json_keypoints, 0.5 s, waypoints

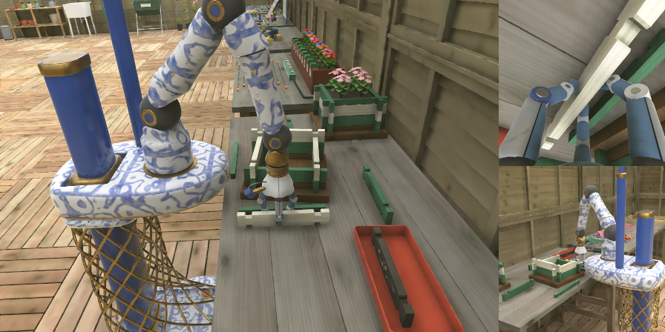R 373 -110 31, 0 0 -100, 0 100 0, 30, tips 0 -13 148, 23 16 147, -23 16 147. Base. Camera 321 -915 661, -2 87 -49, 100 0 -5
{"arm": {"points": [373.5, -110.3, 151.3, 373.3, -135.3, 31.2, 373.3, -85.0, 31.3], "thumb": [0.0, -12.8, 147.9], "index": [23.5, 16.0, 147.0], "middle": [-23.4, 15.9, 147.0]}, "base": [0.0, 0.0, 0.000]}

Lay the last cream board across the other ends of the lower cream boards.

{"arm": {"points": [374.6, -108.3, 169.1, 374.5, -125.0, 49.1, 374.5, -91.3, 49.1], "thumb": [0.0, 3.8, 139.3], "index": [18.9, 5.1, 145.1], "middle": [-18.5, 4.9, 143.9]}, "base": [-0.1, 0.0, 0.000]}
